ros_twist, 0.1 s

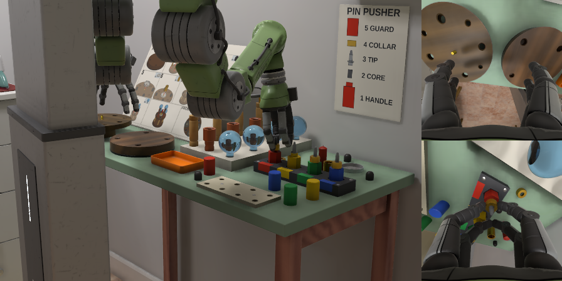R 439 7 73, 10 -11 -99, 76 65 0, 16, tips 19 -16 146, 18 16 146, -18 6 142, -18 -5 142. L 196 494 109, 0 0 -100, 34 -94 0, 126, tips 18 74 147, 18 -74 147, -18 -74 147, -18 74 147. Base. Camera -422 -1125 448, 49 84 -25, 86 -50 0

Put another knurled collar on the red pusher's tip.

right_twist: {linear: {x: -0.032, y: -0.009, z: 0.000}, angular: {x: 0.00, y: 0.00, z: -2.13}}
right_gripper: {position: 0.001}
right_thumb: {thumb_x: 0.000, thumb_y: 0.000, thumb_z: 0.000}
right_index: {index_x: 0.000, index_y: 0.000, index_z: 0.000}
right_middle: {middle_x: 0.000, middle_y: 0.000, middle_z: 0.000}
right_ring: {ring_x: 0.000, ring_y: 0.000, ring_z: 0.000}
left_twist: {linear: {x: 0.000, y: 0.000, z: 0.000}, angular: {x: 0.00, y: 0.00, z: 0.00}}
left_gripper: {position: 0.126}
left_thumb: {thumb_x: 0.000, thumb_y: 0.000, thumb_z: 0.000}
left_index: {index_x: 0.000, index_y: 0.000, index_z: 0.000}
left_middle: {middle_x: 0.000, middle_y: 0.000, middle_z: 0.000}
left_ring: {ring_x: 0.000, ring_y: 0.000, ring_z: 0.000}
cmd_vel: {linear: {x: 0.000, y: 0.000}, angular: {z: 0.00}}
